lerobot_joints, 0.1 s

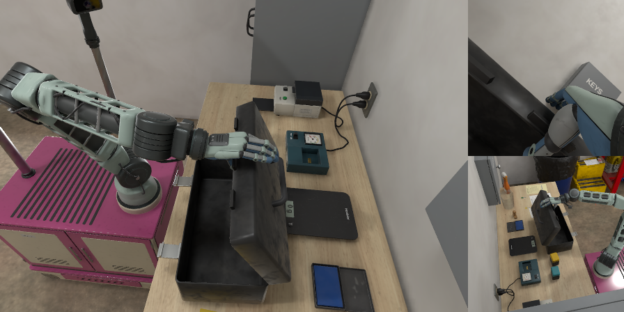R joints -42 -25 -65 102 40 27 -65, 736 -355 311, 65 4 -76, 76 4 65, 81, tips 13 -7 103, 18 88 105, 3 90 105, -11 90 102, -23 87 86. Camera 724 -790 772, -5 69 -72, 100 10 2
{"j1.pos": -41.9, "j2.pos": -24.7, "j3.pos": -64.9, "j4.pos": 101.6, "j5.pos": 39.8, "j6.pos": 26.7, "j7.pos": -64.7, "grip.pos": 100, "thumb_x.pos": 12.8, "thumb_y.pos": -6.6, "thumb_z.pos": 103.0, "index_x.pos": 17.9, "index_y.pos": 88.1, "index_z.pos": 104.6, "middle_x.pos": 3.2, "middle_y.pos": 89.7, "middle_z.pos": 105.1, "ring_x.pos": -10.6, "ring_y.pos": 90.4, "ring_z.pos": 102.4, "little_x.pos": -23.4, "little_y.pos": 87.1, "little_z.pos": 86.2}

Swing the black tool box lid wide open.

{"j1.pos": -46.0, "j2.pos": -14.4, "j3.pos": -74.5, "j4.pos": 94.2, "j5.pos": 39.2, "j6.pos": 36.9, "j7.pos": -59.0, "grip.pos": 100, "thumb_x.pos": 12.8, "thumb_y.pos": -5.7, "thumb_z.pos": 104.0, "index_x.pos": 17.8, "index_y.pos": 88.8, "index_z.pos": 104.5, "middle_x.pos": 3.2, "middle_y.pos": 89.8, "middle_z.pos": 105.0, "ring_x.pos": -10.5, "ring_y.pos": 90.0, "ring_z.pos": 102.5, "little_x.pos": -23.5, "little_y.pos": 87.4, "little_z.pos": 85.8}
